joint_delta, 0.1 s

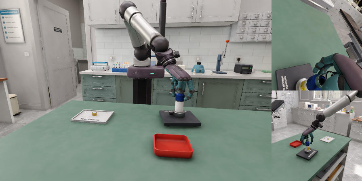R joints 14 49 40 89 -17 21 -28, 603 211 955, -2 -1 -100, 64 77 -2, 44, tips 15 17 125, 24 76 125, 6 76 125, -10 41 65, -22 39 59. Torso joints 719. Camera 1222 88 1131, -96 -11 -25, -11 99 1

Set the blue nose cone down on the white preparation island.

R262400211557506389855501t500500500m500499500r500500501l500500500
